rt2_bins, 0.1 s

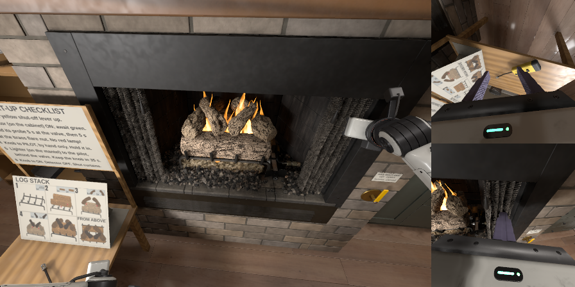R 696 -376 1008, 83 -22 -51, -26 -97 0, 0. L 295 401 648, 21 54 -82, -91 -20 -36, 79. Base. Head 6 40. Camera 155 8 1367, 76 7 -64, 10 -100 0

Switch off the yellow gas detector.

0 128 128 128 128 128 128 254 118 136 120 131 132 141 98 128 128 128 128 128
